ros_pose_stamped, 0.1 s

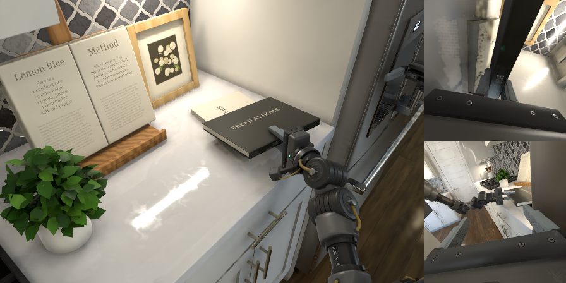R 408 -218 174, 32 94 -7, 94 -32 -5, 110. L 623 99 69, 90 -41 -13, 13 -4 99, 20. Camera 257 795 637, 51 -60 -61, -75 -66 2
right_pose: {position: {x: 0.4079, y: -0.2176, z: 0.1737}, orientation: {x: -0.605, y: -0.412, z: -0.544, w: 0.410}}
right_gripper: {position: 0.1100}
left_pose: {position: {x: 0.6234, y: 0.0992, z: 0.0690}, orientation: {x: 0.628, y: 0.413, z: 0.353, w: 0.557}}
left_gripper: {position: 0.0200}

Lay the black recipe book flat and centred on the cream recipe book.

right_pose: {position: {x: 0.4064, y: -0.2171, z: 0.1746}, orientation: {x: -0.604, y: -0.412, z: -0.545, w: 0.410}}
left_pose: {position: {x: 0.6303, y: 0.0852, z: 0.0636}, orientation: {x: 0.625, y: 0.410, z: 0.351, w: 0.564}}
left_gripper: {position: 0.0000}
